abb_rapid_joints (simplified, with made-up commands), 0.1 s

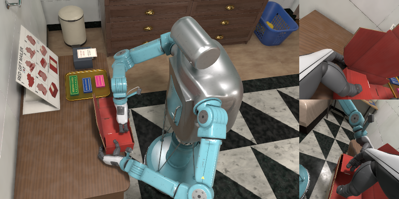R joints 71 12 -65 104 69 -87 14, 389 51 115, -23 -15 -96, 31 93 -21, 54, tips 15 12 125, 21 80 125, 4 81 125. L joints 34 57 -52 109 81 -18 67, 490 129 65, 0 -96 -27, -94 -9 33, 50, tips 18 -14 124, 21 -77 125, 4 -82 125. Torso joints 261. Base. Camera 534 763 1234, -20 -59 -78, -97 22 8
T_ROB_R: MoveAbsJ [70.7,11.7,-64.8,104.1,68.8,-87.2,14.2], v10, fine, tool0;
T_ROB_R: g_MoveTo 53.8;
T_ROB_R: Set_thumb [15.1,11.6,124.7];
T_ROB_R: Set_index [20.7,79.9,125.5];
T_ROB_R: Set_middle [4.1,80.8,125.3];
T_ROB_L: MoveAbsJ [34.4,56.6,-51.7,108.7,80.8,-17.6,67.0], v10, fine, tool0;
T_ROB_L: g_MoveTo 50.3;
T_ROB_L: Set_thumb [18.3,-14.4,124.3];
T_ROB_L: Set_index [21.0,-77.4,125.3];
T_ROB_L: Set_middle [3.8,-81.9,124.8];
Set_torso [260.9];
Set_base [0.0,0.0,0.0];

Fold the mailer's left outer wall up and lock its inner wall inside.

T_ROB_R: MoveAbsJ [70.7,8.2,-66.0,100.8,67.1,-83.6,8.6], v200, fine, tool0;
T_ROB_R: g_MoveTo 48.2;
T_ROB_R: Set_thumb [15.0,14.6,124.7];
T_ROB_R: Set_index [20.7,77.7,125.5];
T_ROB_R: Set_middle [4.1,77.8,125.3];
T_ROB_L: MoveAbsJ [34.3,56.6,-51.8,108.4,80.7,-17.4,66.4], v20, fine, tool0;
T_ROB_L: g_MoveTo 48.3;
T_ROB_L: Set_thumb [15.3,-15.6,124.1];
T_ROB_L: Set_index [21.6,-76.8,124.9];
T_ROB_L: Set_middle [3.7,-81.9,124.7];
Set_base [0.0,-0.2,0.0];
